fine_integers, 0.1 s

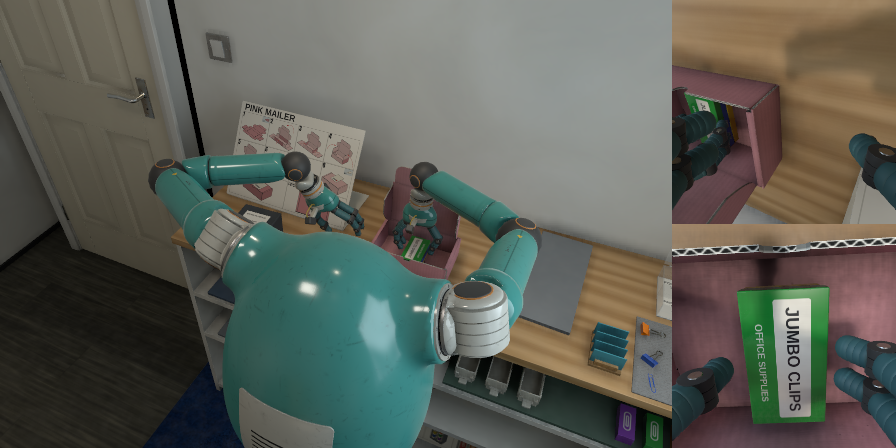R 489 -5 871, 0 0 -100, -1 100 0, 65, tips 0 -41 145, 12 41 147, -12 40 147. L 392 173 947, 24 -41 -88, 7 91 -41, 85, tips 0 51 146, 12 -51 146, -12 -51 147. Base. Camera -584 -287 1890, 68 33 -65, 43 -90 -1
48861,-500,87149,180,-31375,35,6492,0,-4148,14508,1152,4060,14666,-1151,4048,14659,39227,17292,94712,235,28211,-6155,8529,0,5150,14583,1152,-5091,14626,-1151,-5086,14656,0,0,0

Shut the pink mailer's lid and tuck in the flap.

48162,-701,90449,175,-31384,39,6886,0,-4415,14507,1151,4230,14665,-1152,4217,14658,39218,17298,94755,236,28204,-6152,8561,0,5175,14580,1152,-5056,14666,-1151,-5073,14667,1,0,-3
